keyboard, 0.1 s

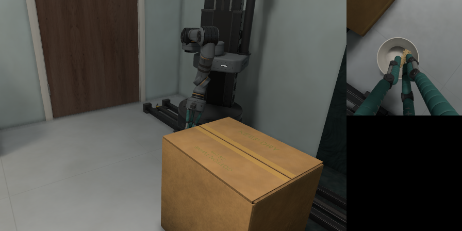R 100 670 1290, -21 92 -35, -84 -35 -41, 16. Base. Camera 933, 1 40 92, 100 -3 0

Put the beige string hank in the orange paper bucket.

> f20 s2 x16
